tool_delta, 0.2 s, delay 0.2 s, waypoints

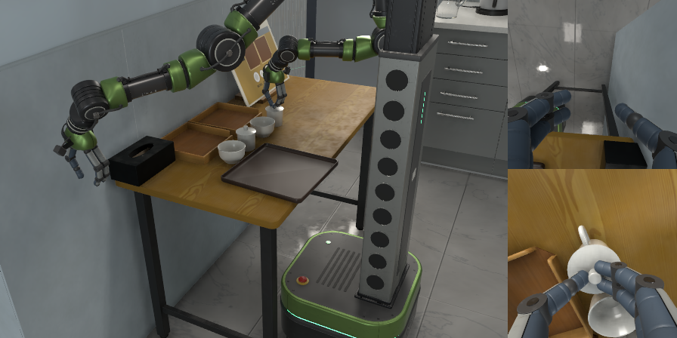R 57 736 1879, 0 100 0, 73 0 -68, 7, tips 0 -12 145, 12 11 146, -12 12 146. L -450 655 1183, 4 100 2, -87 2 49, 52, tips 0 36 145, 12 -33 146, -12 -33 146. Base. Camera 826, -1 48 88, 100 3 0

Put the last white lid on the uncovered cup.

R500500480500500501515t500492500i500509500m500509500 L500500500500500500501t500500500i500500500m500500500 B500500500
